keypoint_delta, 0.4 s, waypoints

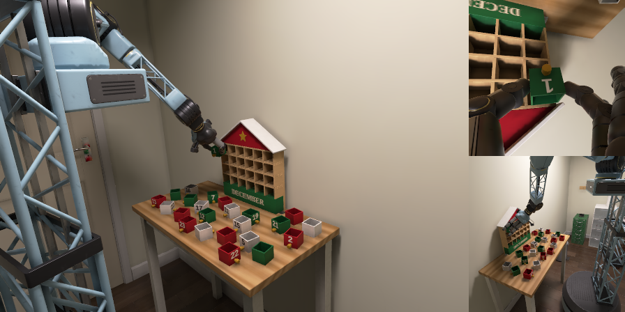R -113 302 1328, 29 71 64, -83 -15 54, 46, tips 0 -36 176, 30 100 174, 0 33 177, -30 95 176. Camera 562, -2 25 97, 100 7 0

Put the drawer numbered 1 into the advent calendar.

R510501507487500504512504489t500513497i500500500m500481495r500500500
